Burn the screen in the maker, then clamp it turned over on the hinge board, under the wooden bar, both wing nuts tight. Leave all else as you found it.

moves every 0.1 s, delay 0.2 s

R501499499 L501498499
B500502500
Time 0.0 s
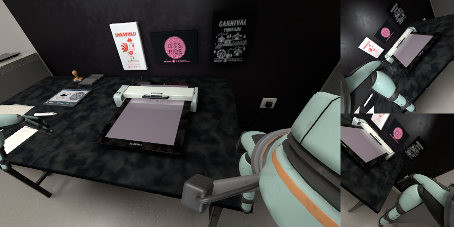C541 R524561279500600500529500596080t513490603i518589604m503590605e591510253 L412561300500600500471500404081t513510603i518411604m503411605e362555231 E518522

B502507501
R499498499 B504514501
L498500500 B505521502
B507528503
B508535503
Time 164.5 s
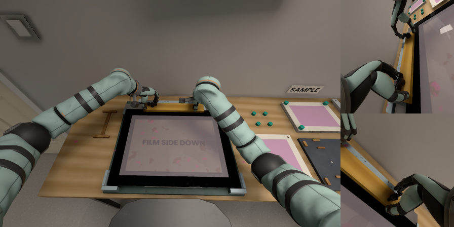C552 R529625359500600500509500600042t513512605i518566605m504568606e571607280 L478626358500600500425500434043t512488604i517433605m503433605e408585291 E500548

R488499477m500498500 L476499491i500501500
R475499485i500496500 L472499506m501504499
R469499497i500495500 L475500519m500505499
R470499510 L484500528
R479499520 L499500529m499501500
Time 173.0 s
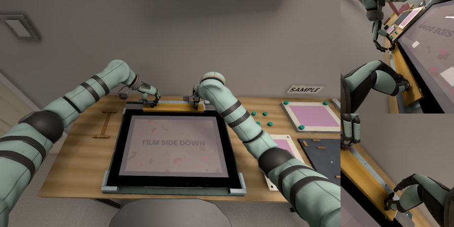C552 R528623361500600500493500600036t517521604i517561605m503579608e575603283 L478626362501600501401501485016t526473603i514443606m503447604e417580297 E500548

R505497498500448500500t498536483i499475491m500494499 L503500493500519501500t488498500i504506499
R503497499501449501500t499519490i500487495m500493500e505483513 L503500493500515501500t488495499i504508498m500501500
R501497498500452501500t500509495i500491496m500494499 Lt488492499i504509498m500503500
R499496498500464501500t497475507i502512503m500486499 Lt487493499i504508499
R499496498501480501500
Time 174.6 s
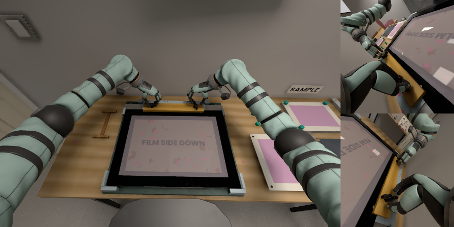C552 R529623360500600499405501530029t513518604i518560605m503561605e583591291 L478626362500600501401500510017t526475604i513443606m503448605e424578301 E500548

hold
R500498498i500499500
R498502497t500505499i500496499m500498499 Lt487498500
R497505497t500502500i500498500m500497500
R498507497t501506499i500496499m500498499
R499508497t501515496i500490497m500495498
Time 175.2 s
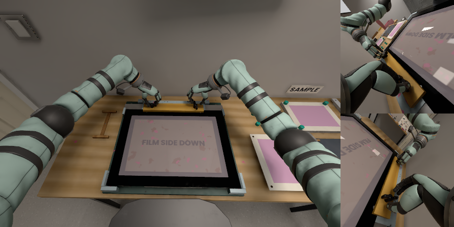C552 R528623360500600499405501530028t513519604i518559605m503561605e583591291 L478626362500600502401500510017t526475604i513443606m503448605e424578301 E500548

R500504498t500502500i500498500m500499500 Lt487497500
Rt500507499i500495499m500497500
Rt499493502i500507502m500502502
Rt500492502i500505501m500501501
R500498498501505500500t500493502i500504501m500500501 Lt487498500
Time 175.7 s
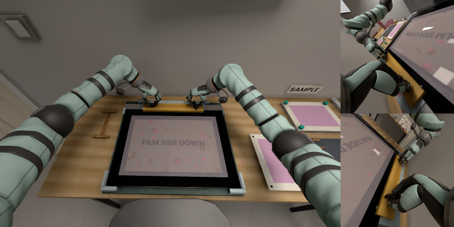C552 R528627360500600499405501530016t513526603i518553604m504557604e582592291 L478626362500600502401500510017t526475604i513443606m503448605e424578301 E500548

R500498498501521500500t500499500m500499500
R500498497500536500500t500503500e506514486
R500498497500542500500t500509498i500496499m500497499
R501498498500544500500t501515496i500492498m500494498
R502498499501544500500t503522493i499487496m500490496e488514492
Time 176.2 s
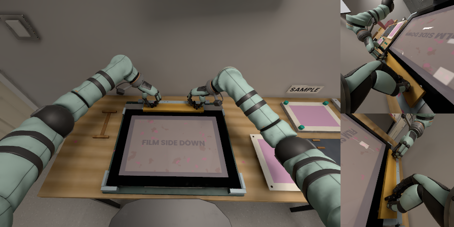C552 R528627360500600499418501557025t513520605i518557605m504559606e584596287 L478626362500600502401500510017t526474604i513443606m503448605e424578301 E500548

R502498499501544500500t505523492i499489496m499488496
R501498499500545500500t506520493m499486495 Li505506499
R502498499500545500500t507517494i500494498m498487496 Lt487498500
R502498498500545500500t509516495i500496499m498489497 Lt487497500
R503498497500545499500t510514496i500498500e463500506 Li505507499
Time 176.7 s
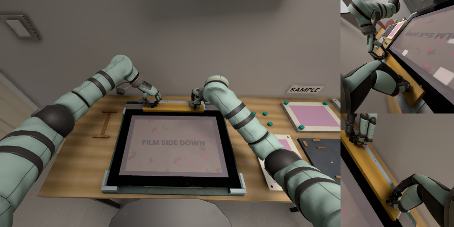C552 R527627360500600499487501599016t508526603i517549603m506561606e577604282 L478626362500600502401500510017t526474603i513442606m503448605e424578301 E500548

R503499497500545499500t507512497i500499500m497489497e467492511 Lt487497500
R504498498500545500500t508508498i501500500m496489497
R505498497499546500500t509506500i500501501m496490498e450490507 Lt487498500
R504499495499542499500t511503500i500503501m495491498e458484510 Li504507499
R504499494499526499500t511503501i500503501e476487508 Lt487499500i504506499
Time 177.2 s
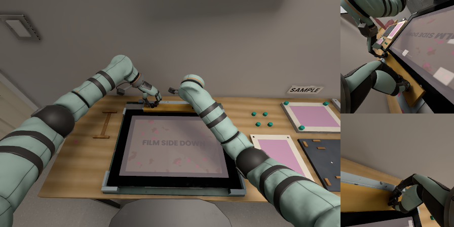C552 R527627361498600501565501576017t502526603i518549604m508563607e556605284 L479627362500600501401500510016t526473603i513442606m503448605e425578300 E500548

Rt512501501
Rt513500502i500502501
Rt513499502i500502500m493491498 Lt487498500i504507499
R502497497500500500500 L501497496500500500500t487495500i504509499m501501500
hold
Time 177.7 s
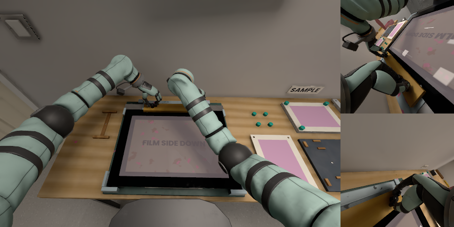C552 R527626360499600501588500548019t500526602i518553605m511563607e546601285 L479627361500600501401500510017t526474603i513442606m503448605e425578300 E500548

hold
Lm500501500
hold
R501498497500500500500 L501497497500500500500
hold
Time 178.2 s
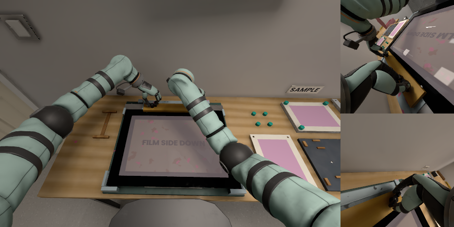C552 R527626361498600502587500550021t500525603i518554605m509563608e546601286 L479626362501600501400500508017t527474604i514442606m504449605e424578300 E500548

hold
R502498497
Rt511501501m496491497 L501498496t489494499i501508498
R503499495497498498500t511500501i500501500m496492497e506497505 L500499494499498501500t489497499i502506498m500498500
R504500493497490498500t510498501i500503500m496494497e517500503 L500499493499490501500t488501500i502504499m500496500
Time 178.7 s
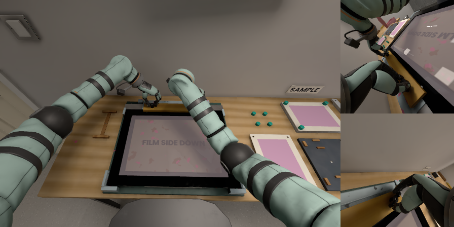C552 R527626362498600503586500551021t500524603i518554605m508563608e547601286 L478626363501600502400501506017t527475604i515442606m504449605e423578300 E500548

R504495493498485499500t510494502i500506501m496497498e520502501 L500496494499485501500t489508500i502497499m500491500
R503489494499486500500t510495502m496496498e517500502 L500489494500485501500t492506501i502500500m500495501
R503481495500489500500t511493501i500506500m496499497e510497503 L499480494500489500500t490511500i502495499m500492500
R504475494500491500500t510496500i500502500m496495497e506496503 L497473493500491500500t489507500i503499499m500497500
R511475490499490500500t504494500i500505500m497501499e512501499 L487472489500488500500t492509499i504495499m500493500
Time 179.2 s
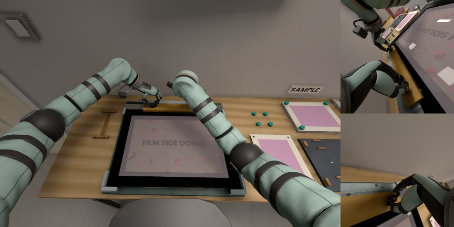C552 R528625360500600500574500567030t507519604i518559605m507565607e555602286 L478625361499600500401499486025t520478604i515440606m503442605e417579297 E500548

R520477486499488500500t499498500i500503500m499502500 L477475486500485500500t499502500i502497500m500497500
R526477484500486500500t497495500i500506500m500507501 L472477484499484500500t502504500i500494500m500494500
R530477481500485500500t497498500i500503500m501504501 L471478482499483500500i499497500
R531477479499485500500t499494500i500506500m500507501e525506490 L471478480500483499500t502505500i499494500m500494500
R531476479499485499500t499498500i500502500m500502500 L471477480500483500500t501502500i500498500m500497500
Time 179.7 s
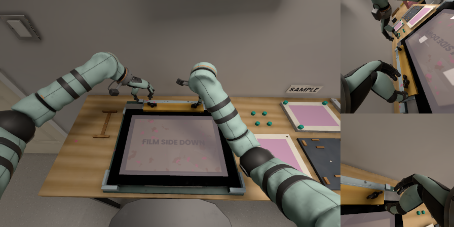C552 R536612356499600500557500582038t514514605i518565605m503564605e563605285 L469612356499600501408499461039t511487604i518435605m503436605e402574293 E500548

R530477479500486499500t500494500i500506500m500506500 L471477481499483500500t501506500i500494500m500494500
R527480482500487500500 L474480483499485500500t500505500
R517487490499492500500 L485488490499492500500
R506495496 L495495497
L499498500500499500500
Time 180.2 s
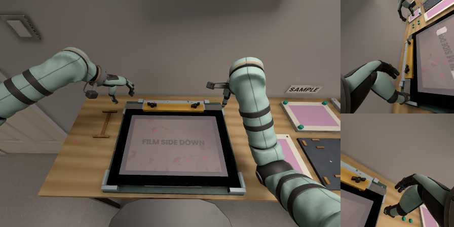C552 R552600345499600501533499594052t513507605i518572605m503572606e574608279 L453600346499600500425500434053t513493604i518428605m503428605e384565281 E500548

hold
hold
R501498498
hold
hold
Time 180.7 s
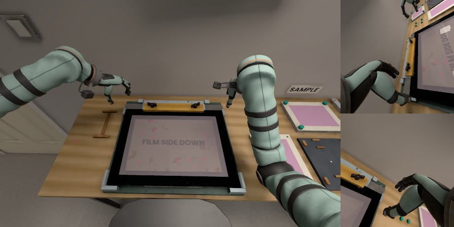C552 R554599344500600500531501595055t513505605i518573605m504573606e574608279 L452599346500600500427500432056t513495604i518427605m503427605e382564280 E500548

L501499499
hold
R501499499 L501499499
hold
R501499499
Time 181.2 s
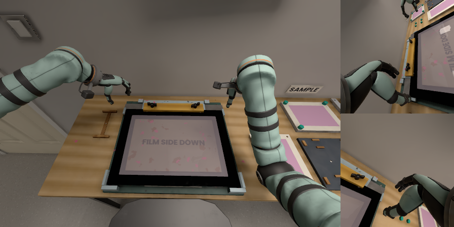C552 R554599345500600500531501595055t513505605i518573605m504573606e574608279 L452599346499600500427500432056t513495604i518427605m503427605e382564280 E500548

hold
L501499499
hold
hold
hold
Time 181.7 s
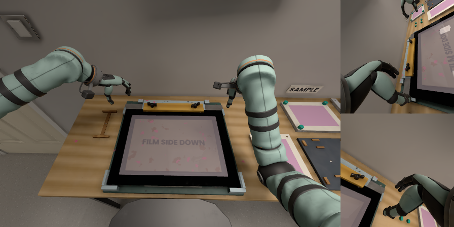C552 R554599345500600500531501595055t513505605i518573605m504573606e574608279 L452600346499600500427500432056t513495604i518427605m503427605e382564280 E500548

hold
hold
hold
hold
hold
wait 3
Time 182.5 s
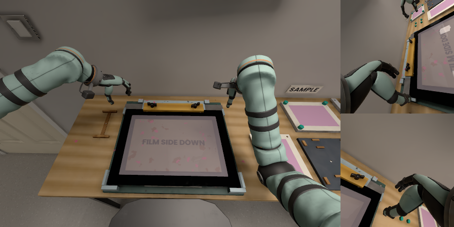C552 R554599345500600500531501595055t513505605i518573605m504573606e574608279 L452600346499600500427500432056t513495604i518427605m503427605e383564280 E500548

hold
hold
hold
hold
hold
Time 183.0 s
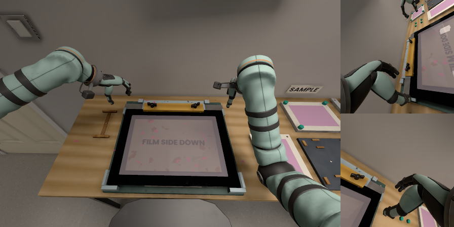C552 R554599345500600500531501595055t513505605i518573605m504573606e574608279 L452600346499600500427500432056t513495604i518427605m503427605e383564280 E500548

done
